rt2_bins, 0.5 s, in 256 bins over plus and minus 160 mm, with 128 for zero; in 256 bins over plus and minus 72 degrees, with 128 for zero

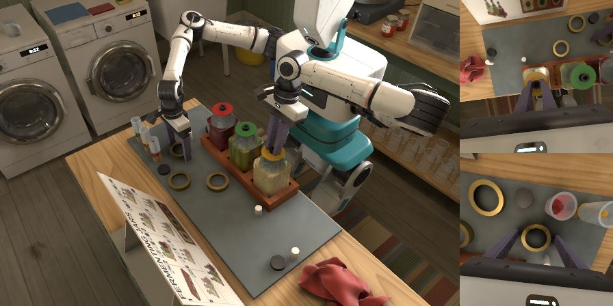R 513 -211 907, 0 0 -100, 1 -100 0, 99. L 374 122 1088, 18 0 -98, 0 -100 0, 21. Base. Camera 887 640 1824, -40 -57 -72, -80 60 -3

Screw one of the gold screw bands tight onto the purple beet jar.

0 128 128 130 128 128 129 128 128 128 129 128 128 128 192 128 128 128
